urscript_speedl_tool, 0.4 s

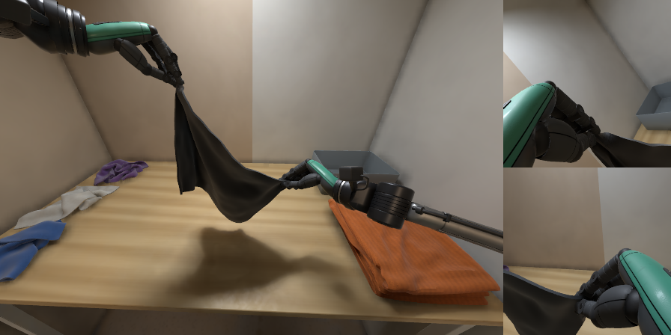R 90 270 365, -75 59 30, 8 -38 92, 0, tips 16 41 125, 21 53 127, 3 47 126, -13 47 122, -28 49 110. L -162 26 400, 48 79 39, -60 62 -51, 0, tips 12 -44 123, 22 -51 126, 4 -49 126, -12 -47 122, -28 -49 109. Base. Head 0 24. Camera 519, 0 52 85, 100 0 0

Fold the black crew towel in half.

speedl(in_tool([-0.019, 0.046, -0.078, -0.02, -0.46, -0.33]), a=5) # right
rq_move(254) # right
set_thumb([0.000, 0.000, 0.000]) # right
set_index([0.000, 0.000, 0.000]) # right
set_middle([0.000, 0.000, 0.000]) # right
set_ring([0.000, 0.000, 0.000]) # right
set_little([0.000, 0.000, 0.000]) # right
speedl(in_tool([-0.024, 0.090, 0.059, -0.04, -0.24, -0.31]), a=5) # left
rq_move(255) # left
set_thumb([0.000, 0.000, 0.000]) # left
set_index([0.000, 0.000, 0.000]) # left
set_middle([0.000, 0.000, 0.000]) # left
set_ring([0.000, 0.000, 0.000]) # left
set_little([0.000, 0.000, 0.000]) # left
set_base([0.000, 0.000, 0.000])
set_head([0.00, 0.00])
